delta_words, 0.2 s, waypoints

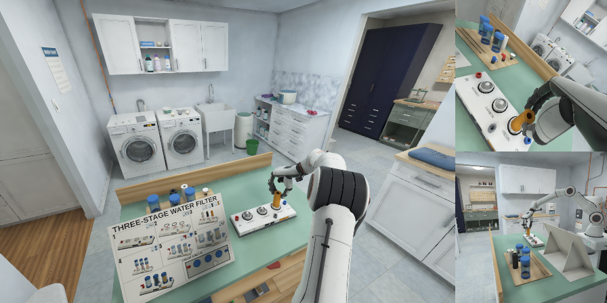R 272 650 726, -4 100 -1, -67 -2 74, 28, tips 21 39 177, 34 90 178, 9 88 177, -14 61 79, -31 60 72. Base. Camera 1644, 0 48 88, 100 0 0

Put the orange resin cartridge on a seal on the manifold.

R near 1 close 1t500499500i500501500m500501500r500500500l501500500 B500500500
